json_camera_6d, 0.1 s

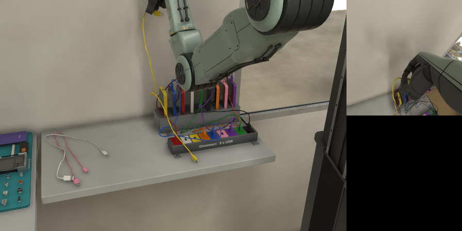R -69 -336 1317, -34 75 56, 38 -44 81, 0, tips 23 48 130, 26 62 131, 8 54 76, -14 52 68. Camera 1612, -1 -88 -47
{"arm": {"position": [-0.069, -0.336, 1.317], "rotation": [-0.859, -0.492, 0.140, 0.383, -0.438, 0.813], "gripper": 0.000, "thumb": [0.023, 0.048, 0.130], "index": [0.026, 0.062, 0.131], "middle": [0.008, 0.054, 0.076], "ring": [-0.014, 0.052, 0.068]}}

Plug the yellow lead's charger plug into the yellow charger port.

{"arm": {"position": [-0.115, -0.328, 1.307], "rotation": [-0.844, -0.504, 0.181, 0.427, -0.429, 0.796], "gripper": 0.000, "thumb": [0.025, 0.066, 0.118], "index": [0.029, 0.044, 0.118], "middle": [0.008, 0.054, 0.076], "ring": [-0.014, 0.052, 0.068]}}
